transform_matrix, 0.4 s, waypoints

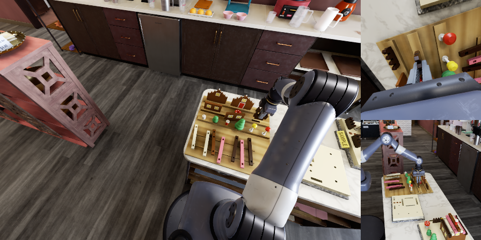R 631 -69 93, 1 0 -100, -100 -5 -1, 10. Base. Camera 9 180 752, 53 21 -82, 37 -93 0
matrix: 0.050 -0.999 0.006 0.631 -0.999 -0.050 -0.001 -0.069 0.001 -0.006 -1.000 0.093; gripper: 0.010
base: 0.000 0.000 0.000

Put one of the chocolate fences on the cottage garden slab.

matrix: 0.050 -0.999 -0.001 0.586 -0.999 -0.050 -0.003 -0.123 0.003 0.001 -1.000 0.149; gripper: 0.006
